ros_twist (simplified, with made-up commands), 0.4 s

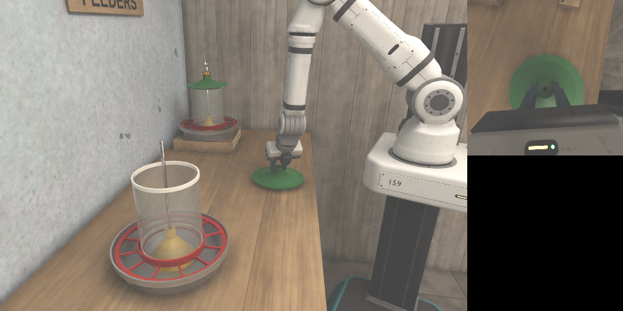R 63 -421 830, -39 -35 -85, -66 75 0, 33. Base. Camera 1032 21 1296, -78 -51 -37, -54 84 -1

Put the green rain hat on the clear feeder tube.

twist: {linear: {x: 0.028, y: -0.001, z: 0.100}, angular: {x: 0.01, y: 0.00, z: 0.09}}
gripper: {position: 0.025}
cmd_vel: {linear: {x: 0.000, y: 0.000}, angular: {z: 0.000}}
